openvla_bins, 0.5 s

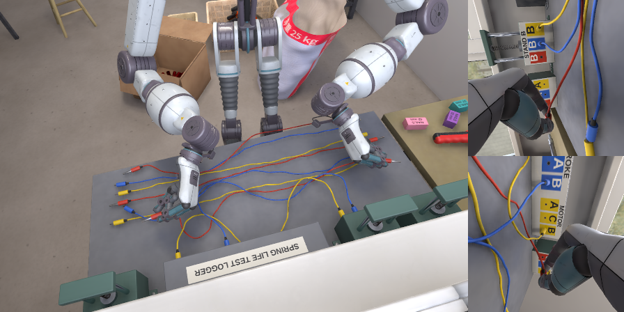R -207 161 808, -77 60 23, 39 72 -58, 0, tips 21 43 153, 24 71 156, 9 56 79. L 459 9 884, 89 36 28, 13 -78 61, 1, tips 21 -43 153, 24 -72 156, 9 -56 79. Camera 828, -6 -57 -82

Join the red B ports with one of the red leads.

218 109 130 124 72 51 0 128 131 126 129 125 127 128 128 128 102 136 113 133 171 192 0 129 122 126 129 134 126 128 128 128
